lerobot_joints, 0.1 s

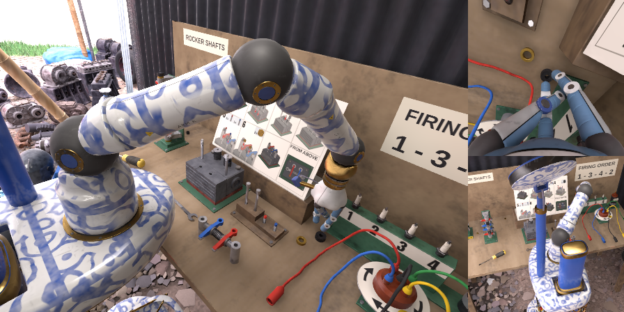R joints 49 57 26 81 -27 48 -7, 524 -287 62, 1 3 -100, 99 -15 0, 31, tips 0 34 130, 13 13 155, -16 8 156. Torso joints 588. Base. Camera -40 -470 609, 61 58 -54, 72 -69 7
{"j1.pos": 48.8, "j2.pos": 57.0, "j3.pos": 25.8, "j4.pos": 81.2, "j5.pos": -26.5, "j6.pos": 48.5, "j7.pos": -6.8, "grip.pos": 21, "thumb_x.pos": 0.0, "thumb_y.pos": 34.0, "thumb_z.pos": 129.7, "index_x.pos": 12.8, "index_y.pos": 12.6, "index_z.pos": 154.9, "middle_x.pos": -15.8, "middle_y.pos": 8.2, "middle_z.pos": 155.8, "t1.pos": 587.9, "forward.pos": 0.0, "left.pos": 0.0, "turn_left.pos": 0.0}

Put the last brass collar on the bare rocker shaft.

{"j1.pos": 49.0, "j2.pos": 56.2, "j3.pos": 26.0, "j4.pos": 81.7, "j5.pos": -26.3, "j6.pos": 48.7, "j7.pos": -6.9, "grip.pos": 21, "thumb_x.pos": 0.0, "thumb_y.pos": 34.2, "thumb_z.pos": 130.2, "index_x.pos": 12.8, "index_y.pos": 12.7, "index_z.pos": 154.9, "middle_x.pos": -15.4, "middle_y.pos": 7.8, "middle_z.pos": 155.7, "t1.pos": 588.0, "forward.pos": -0.2, "left.pos": 0.2, "turn_left.pos": 0.0}
